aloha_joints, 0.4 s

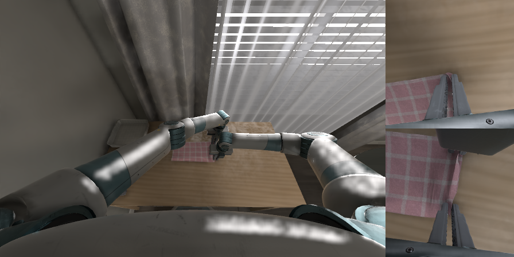R joints 50 36 -95 104 48 -69 77, 463 -155 774, 5 5 -100, 0 -100 -5, 9. L joints 55 -17 -88 35 -120 74 56, 584 -152 774, -4 6 -100, -1 -100 -5, 10. Torso joints 876. Base. Head 0 54. Camera 128 -3 1591, 58 0 -82, 0 -100 0
[0.961, -0.304, -1.540, 0.604, -2.093, 1.292, 0.986, 0.07, 0.877, 0.633, -1.664, 1.823, 0.835, -1.198, 1.347, 0.07, 0.876, 0.000, 0.000, 0.000, -0.002, 0.951]

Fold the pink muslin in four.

[0.960, -0.296, -1.541, 0.611, -2.092, 1.293, 0.986, 0.02, 0.875, 0.627, -1.663, 1.817, 0.835, -1.198, 1.347, 0.03, 0.876, 0.000, 0.000, 0.000, -0.003, 0.951]
